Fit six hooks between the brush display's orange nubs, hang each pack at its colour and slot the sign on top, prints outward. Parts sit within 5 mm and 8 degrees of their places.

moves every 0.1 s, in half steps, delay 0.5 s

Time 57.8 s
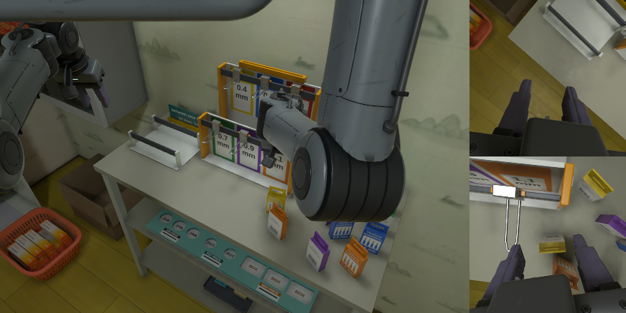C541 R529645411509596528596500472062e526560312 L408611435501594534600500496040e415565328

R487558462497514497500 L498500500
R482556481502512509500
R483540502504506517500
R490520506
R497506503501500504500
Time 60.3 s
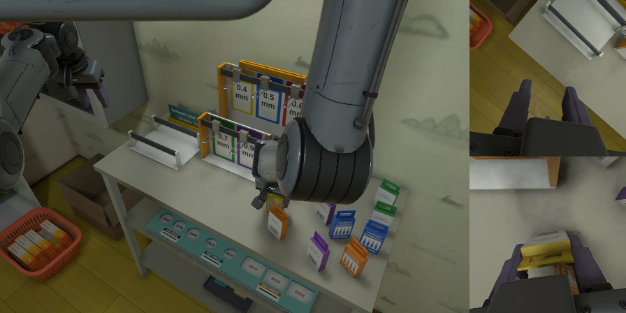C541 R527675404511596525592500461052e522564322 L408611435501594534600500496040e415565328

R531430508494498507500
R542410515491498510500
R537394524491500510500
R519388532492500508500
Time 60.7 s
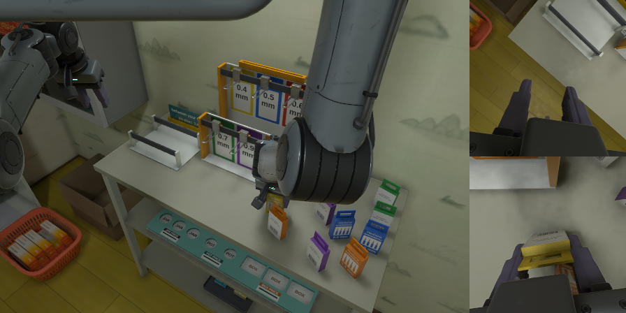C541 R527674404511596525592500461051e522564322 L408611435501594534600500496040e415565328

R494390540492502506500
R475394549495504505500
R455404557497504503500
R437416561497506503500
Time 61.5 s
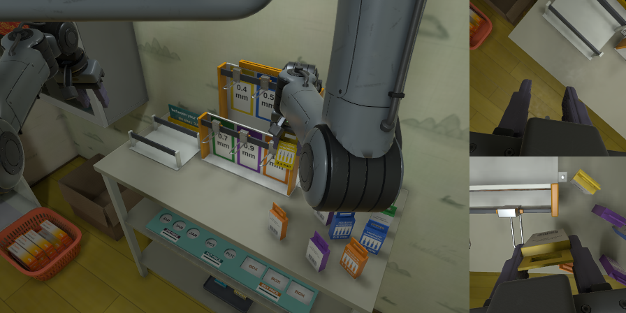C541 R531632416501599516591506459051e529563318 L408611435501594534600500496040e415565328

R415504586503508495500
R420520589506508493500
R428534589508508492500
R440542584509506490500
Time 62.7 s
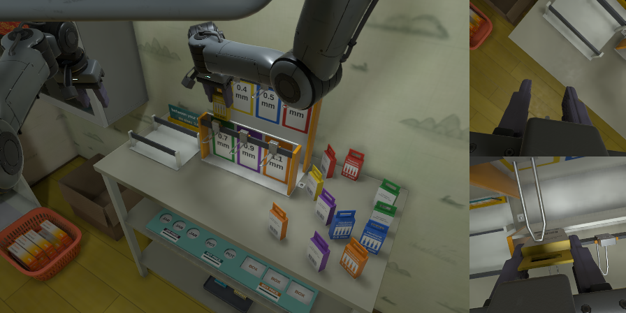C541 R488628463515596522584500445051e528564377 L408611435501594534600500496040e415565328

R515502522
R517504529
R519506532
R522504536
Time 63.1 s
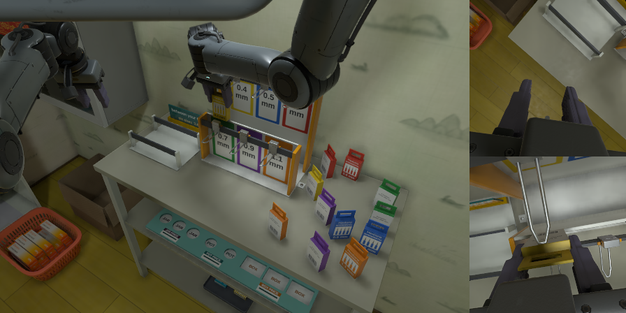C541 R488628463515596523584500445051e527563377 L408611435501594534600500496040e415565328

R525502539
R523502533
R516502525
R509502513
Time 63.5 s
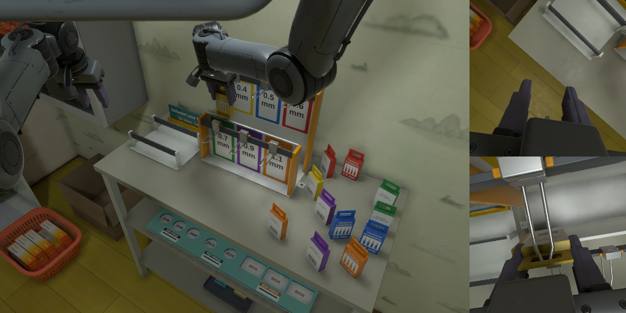C541 R491629468515596523584500445051e526563379 L408611435501594534600500496040e415565328

R503502505
hold
hold
hold
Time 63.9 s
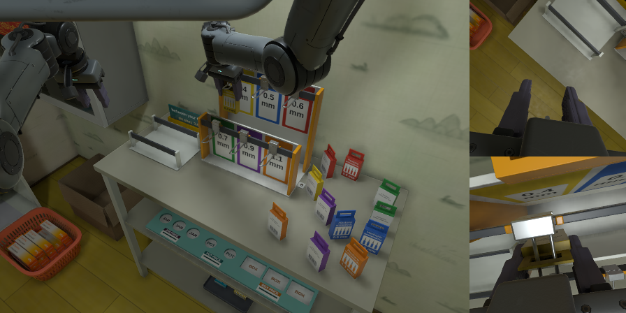C541 R496630476515596523584500445051e524561384 L408611435501594534600500496040e415565328

R500500500500500498517
hold
hold
hold
hold
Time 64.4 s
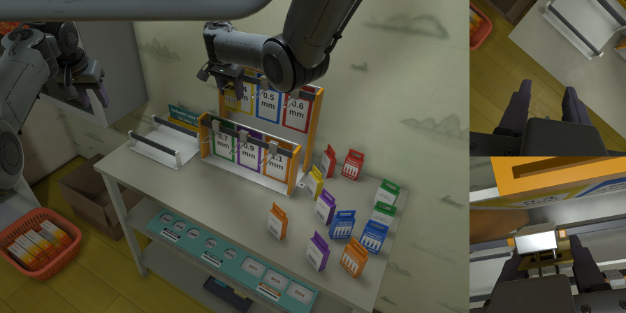C541 R497630477515596523584500445051e524560385 L408611435501594534600500496040e415565328

hold
hold
hold
hold
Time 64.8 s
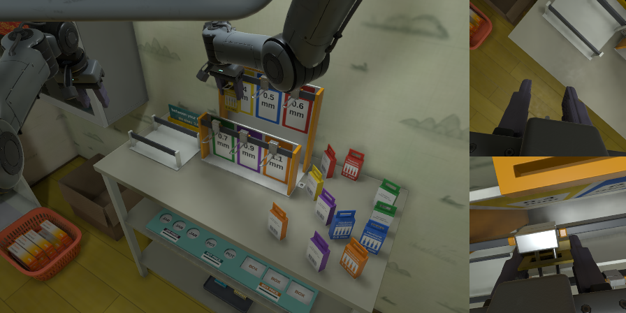C541 R497630477516596523584500445054e524560385 L408611435501594534600500496040e415565328

hold
R488490481
R477478461500498500497
R468472438500488500500
R466472423498474500500
R482484409494456499497
R502496403494440500500
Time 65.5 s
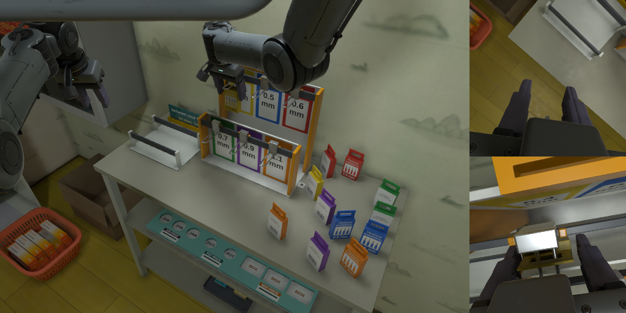C541 R497630477516596523584500445068e524560385 L408611435501594534600500496040e415565328

R519506408494430500500
R530512415494426500500
R535516424494426499500
R539518427494426499500
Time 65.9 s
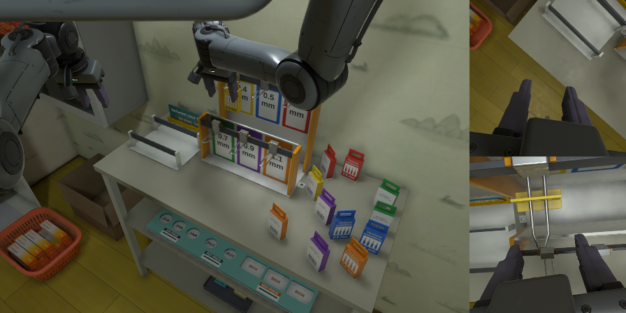C541 R490624462512596525591499458062e530564377 L408611435501594534600500496040e415565328

R540516432494424499500
R539518434492424498500
R541520436494424499500
R541524436494422499500
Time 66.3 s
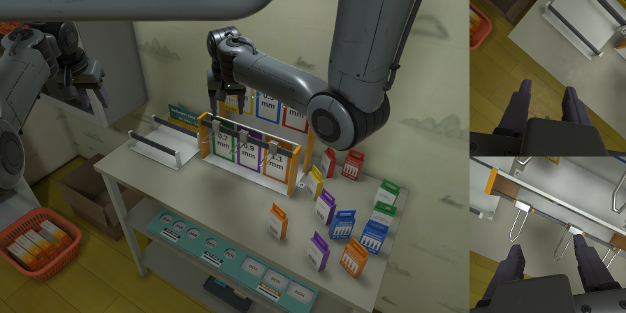C541 R494625442499597523599498511062e540568355 L408611435502594534600500496040e415565328

R541530436494422499500
R538532437497424497500
R536538437499424498500e509498488
R538546437499424498500e530500495
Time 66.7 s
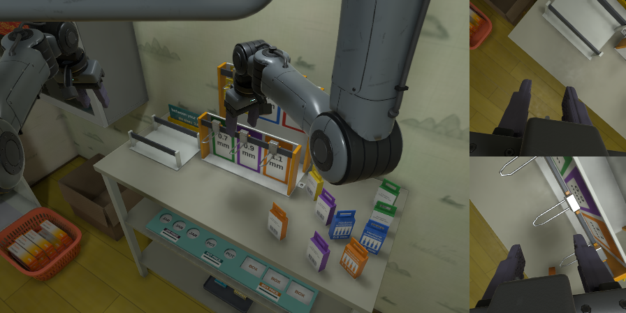C541 R503629427489598515577499564062e536568334 L408611435501594534600500496040e415565328

R540552440499424498500e553498495
R538556437499426498500e581494496
R539562436500432500500e604488495
R538562437502438500500e606480498
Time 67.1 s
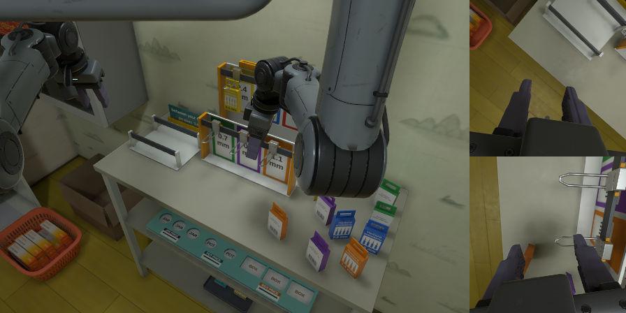C541 R512636412485599504527500596062e529566325 L408611435501594534600500496040e415565328

R532552448502454500500
R522538462502472500500
R511520482500486500500
R503506495500496500500
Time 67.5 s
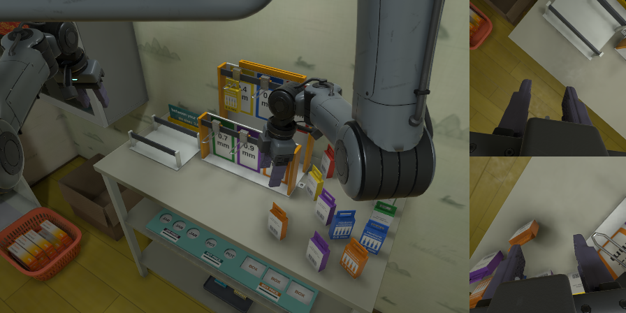C541 R521648399487599495470501595062e541565324 L408611435501594534600500496040e415565328

hold
hold
R500516500
R498536501
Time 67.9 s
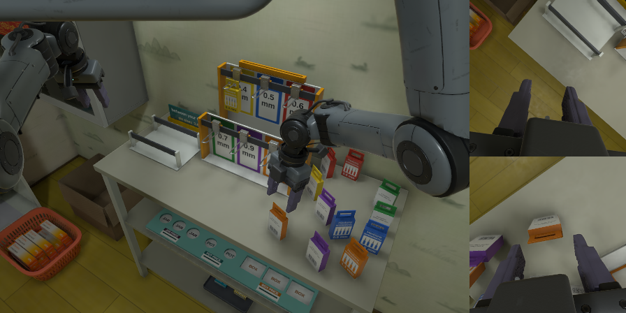C541 R527658388489599492442500581062e560561323 L408611435501594534600500496040e415565328

R498552501
R496560499500500500497
R497554497500500500496
R499540498
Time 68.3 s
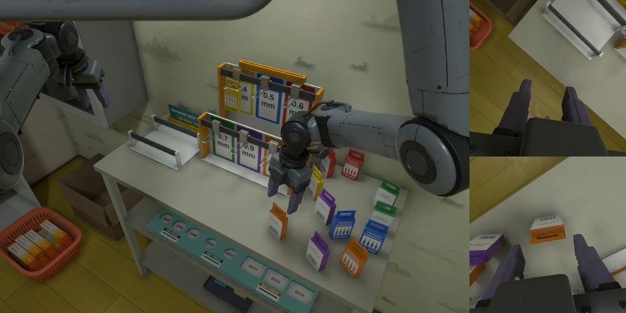C541 R527659388489599492441500581062e561561324 L408611435501594534600500496040e415565328

R500522500
R500506500500500500497
hold
R500500498500500500497
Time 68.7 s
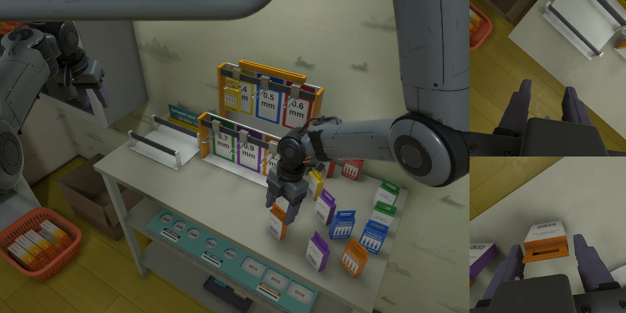C541 R527671388489599492441500581062e561562329 L408611435501594534600500496040e415565328

R500500500
R500500500500500500497
hold
hold
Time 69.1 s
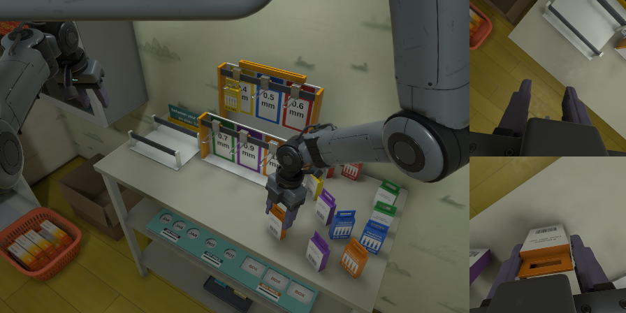C541 R526675388489599492441500581055e561563332 L408611435501594534600500496040e415565328

R500484500498506501500
R500470502496518501500e485500478
R498462508494538500500e464504470
R495458511489558501500
R496460516488568499500
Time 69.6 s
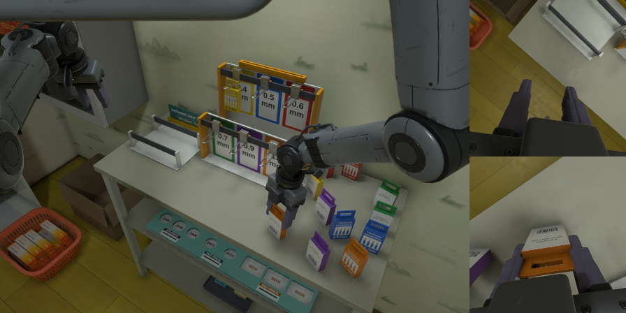C541 R526675388489599492441500581051e561563332 L408611435501594534600500496040e415565328

R499464520490574498500
R497468522491576496500
R497472522491574494500
R496474524494574492500
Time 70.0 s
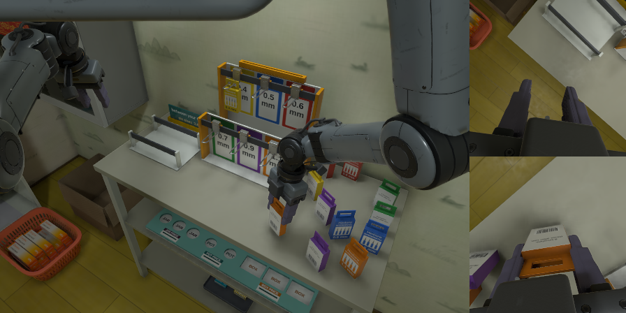C541 R526669388487599491455502589051e557563327 L408611435501594534600500496040e415565328

R496474524496574491500
R494476525496574491500
R490478524498574491500
R488482524498574491500
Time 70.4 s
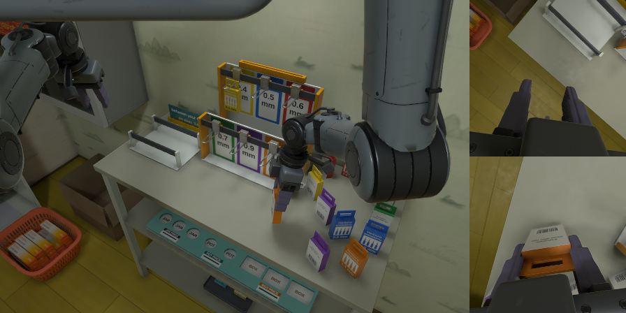C541 R526661393483598491509510599051e542564322 L408611435501594534600500496040e415565328

R486486523499574489500
R479490526500576490500e500500500
R476496521502576490500
R471506517502574490500
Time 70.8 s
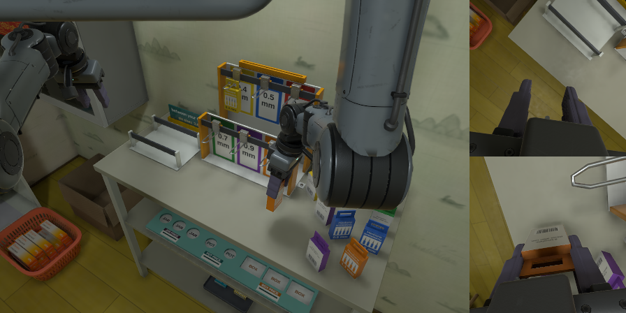C541 R525655398485599497563512577051e532564319 L408611435501594534600500496040e415565328

R473516516504574491500
R477524517506574491500
R479530519508568494500
R486526521510552494500
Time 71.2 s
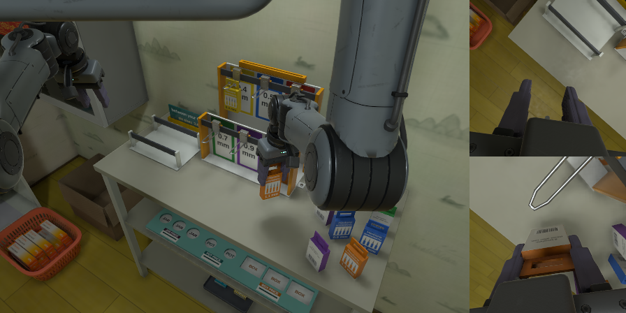C541 R521652403492600502595507529051e530563318 L408611435501594534600500496040e415565328

R493518519509536496500
R500510510505518497500
hold
hold
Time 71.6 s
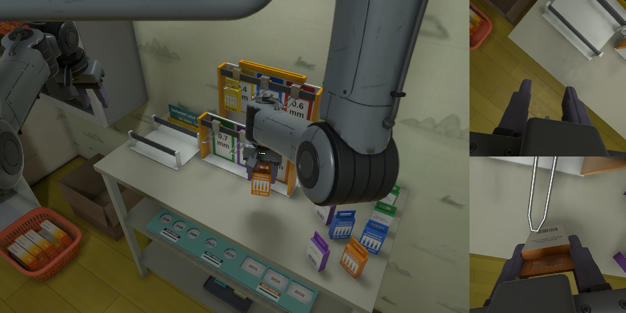C541 R515655407502600507596500472051e528565323 L408611435501594534600500496040e415565328

hold
R508502510
R515502522
R519504532
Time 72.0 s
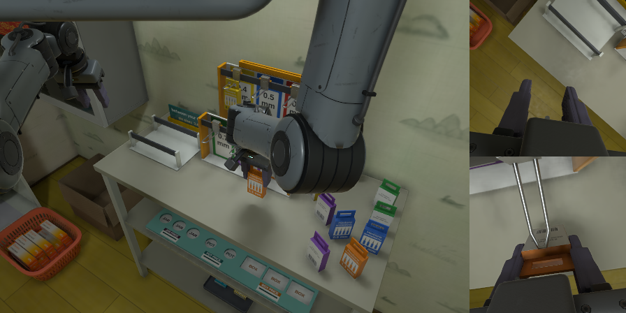C541 R513659411508599512584500445051e522565327 L408611435501594534600500496040e415565328

R521506532
R524504535
R526502537
R522502534
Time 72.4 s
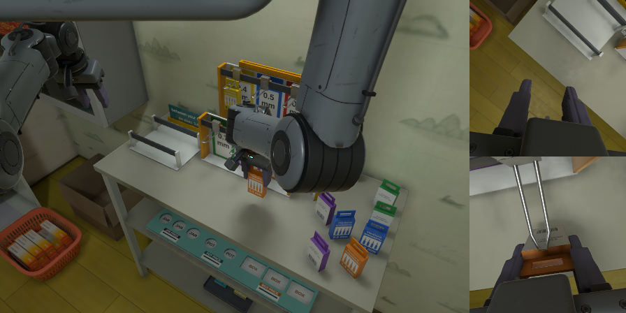C541 R514660412508599512584500445051e522565328 L408611435501594534600500496040e415565328

R516502525
R509502513
R503504505
hold
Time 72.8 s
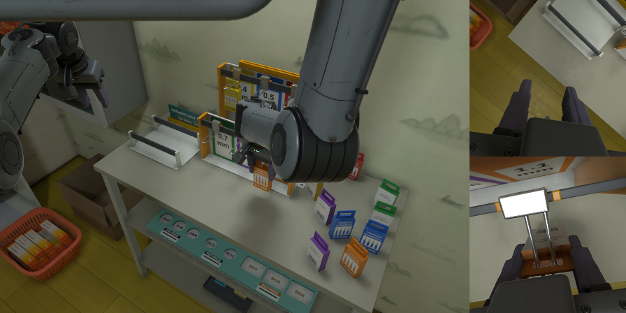C541 R519661419508599512584500445051e523567334 L408611435501594534600500496040e415565328

hold
hold
R500500500500500500517
hold
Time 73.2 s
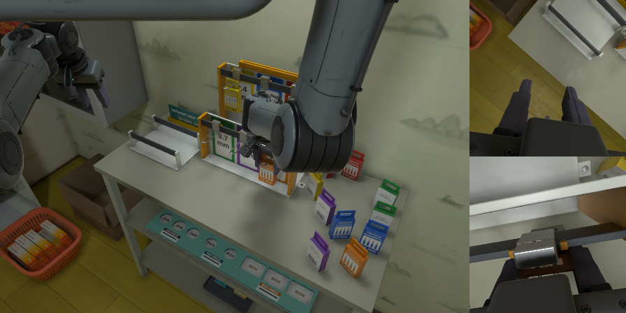C541 R522661425508599512584500445051e523568339 L408611435501594534600500496040e415565328

hold
hold
hold
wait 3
R490490483
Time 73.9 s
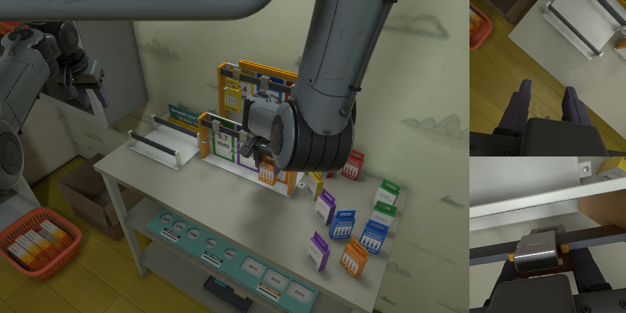C541 R522661425508599512584500445051e523568339 L408611435501594534600500496040e415565328

R478478464500498500497
R470470447498488500500
R471460441496476499500
R487454443494456500500
R511452449494438500497
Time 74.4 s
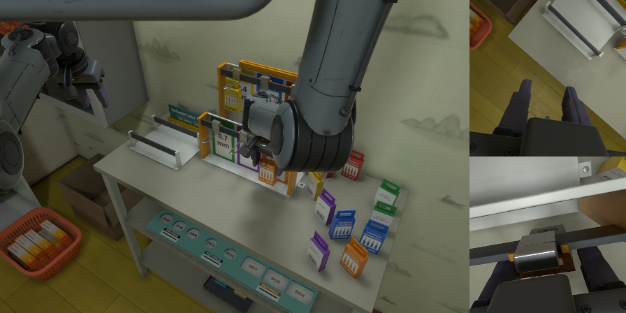C541 R522661425508599512584500445068e523568339 L408611435501594534600500496040e415565328

R534460463494428500500
R547472477495426503500
R556484489495426505500
R557492496497424503500
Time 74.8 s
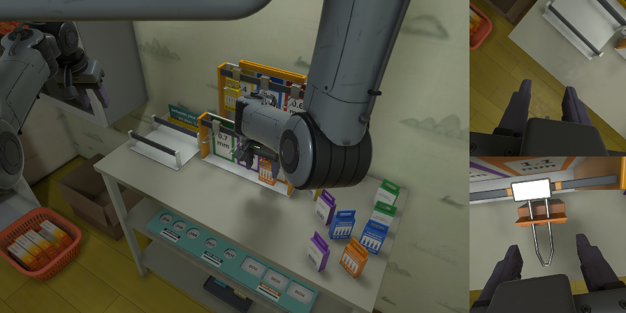C541 R517655414507599511589499453066e526566328 L408611435501594534600500496040e415565328

R557498504499424504500
R554504507497426505500
R550508513497426505500
R550512515499424504500
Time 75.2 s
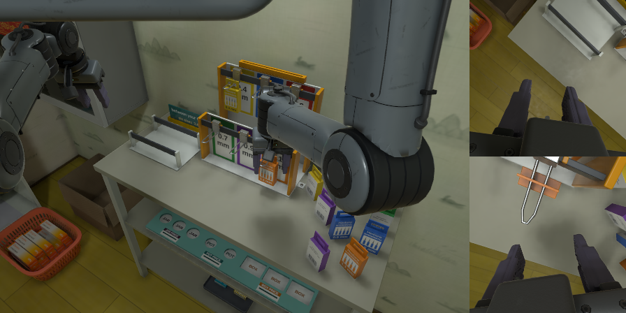C541 R523646406501600509600499504063e536563317 L408611435502594534600500496040e415565328

R551514517501424504500
R550516521501426504500
R548520529501426504500
R549526533501426504500e557510568
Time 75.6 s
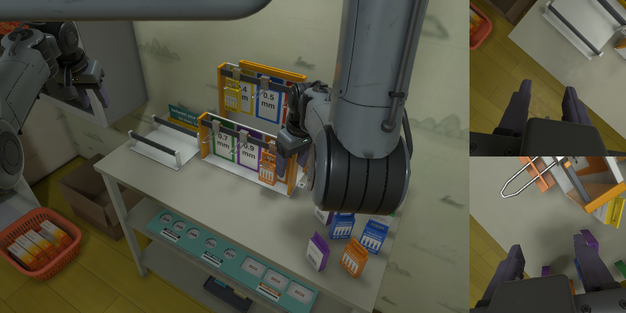C541 R535645406493600505581502558063e530563318 L408611435501594534600500496040e415565328

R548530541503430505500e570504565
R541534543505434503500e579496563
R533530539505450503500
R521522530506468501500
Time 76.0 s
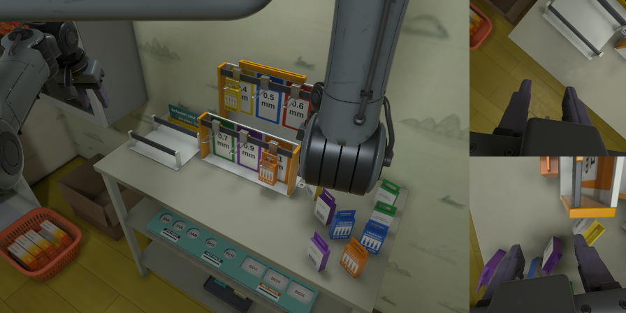C541 R547648410489599500535504593063e532567331 L408611435501594534600500496040e415565328

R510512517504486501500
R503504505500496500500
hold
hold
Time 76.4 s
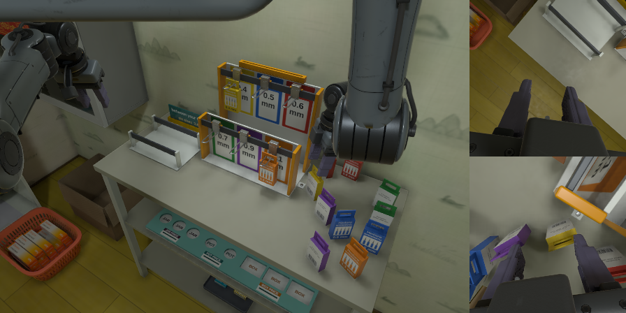C541 R557655419487599495481502598063e548568346 L408611435501594534600500496040e415565328

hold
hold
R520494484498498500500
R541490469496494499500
